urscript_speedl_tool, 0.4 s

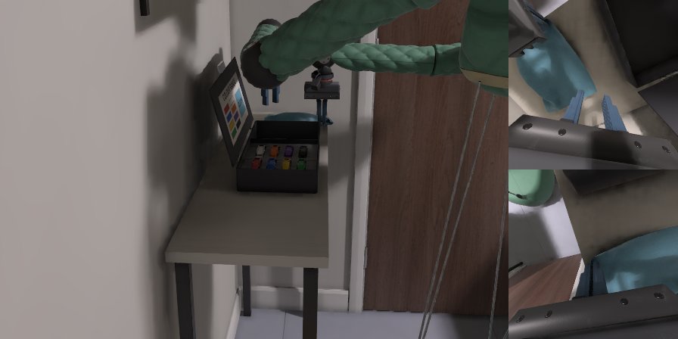R 207 559 1917, 1 100 0, -99 0 13, 3. L 43 488 1904, 0 100 -1, -73 -1 -68, 34. Base. Camera 593, -1 35 94, 100 2 0

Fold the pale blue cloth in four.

speedl(in_tool([-0.002, -0.001, -0.001, 0.00, 0.00, -0.12]), a=5) # right
rq_move(255) # right
speedl(in_tool([-0.093, -0.042, 0.055, 0.00, 0.00, 0.05]), a=5) # left
rq_move(177) # left
set_base([0.000, 0.000, 0.002])
